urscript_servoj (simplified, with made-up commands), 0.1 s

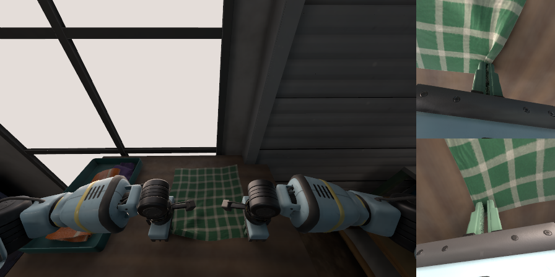R joints 86 39 -87 122 64 -88 -8, 370 -136 14, 1 1 -100, 100 0 1, 8. L joints 84 38 -84 122 63 -91 -8, 369 135 14, 0 0 -100, -100 0 0, 3. Torso joints 433. Base. Head 0 38. Camera 184 0 556, 79 0 -61, 0 -100 0
right: servoj([1.5049, 0.6821, -1.5186, 2.1238, 1.1201, -1.5384, -0.1393])
right: rq_move(236)
left: servoj([1.4657, 0.6692, -1.4727, 2.1228, 1.1040, -1.5898, -0.1380])
left: rq_move(249)
set_torso([0.433])
set_base([0.000, 0.000, 0.0000])
set_head([0.0017, 0.6618])

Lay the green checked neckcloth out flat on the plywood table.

right: servoj([1.5187, 0.6955, -1.5059, 2.1437, 1.1432, -1.5551, -0.1371])
right: rq_move(234)
left: servoj([1.4782, 0.6810, -1.4608, 2.1391, 1.1282, -1.6063, -0.1372])
left: rq_move(234)
set_torso([0.431])
